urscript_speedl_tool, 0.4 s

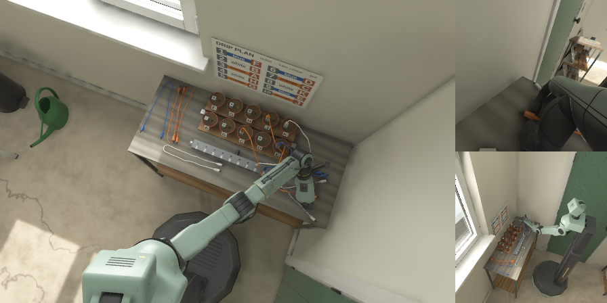R 385 1522 167, 37 93 -6, -15 0 -99, 12, tips 22 34 128, 24 79 130, 8 53 90, -13 48 79. Base. Camera 1519, 0 97 24, 100 0 0

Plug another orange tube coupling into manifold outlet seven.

speedl(in_tool([-0.002, -0.001, 0.006, 0.00, 0.00, 0.00]), a=5)
rq_move(232)
set_thumb([0.000, 0.007, 0.000])
set_index([0.001, -0.006, 0.002])
set_middle([0.000, 0.000, 0.000])
set_ring([0.000, 0.000, 0.000])
set_base([0.000, 0.000, 0.000])
